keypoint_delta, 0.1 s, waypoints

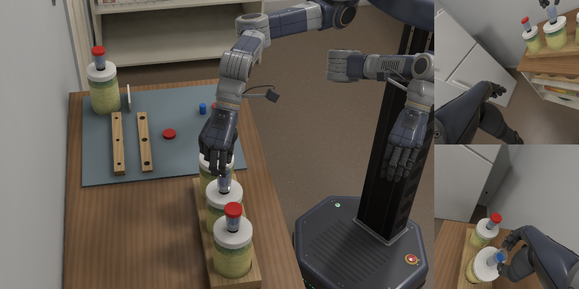R 14 1044 1071, 2 100 -5, -39 -4 -92, 33, tips 15 23 124, 24 71 126, 7 70 125, -10 41 65, -22 41 58. L 434 1074 1122, 0 100 0, 49 0 87, 96, tips 15 12 123, 21 -106 124, 4 -106 125, -13 -107 122, -28 -104 102. Base. Camera 2158, 0 67 74, 100 0 0

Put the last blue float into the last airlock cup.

R500493503502501504498501496t500500500i500501500m500500500r500499501l500500500 L501500501499500498498499499 B499500500
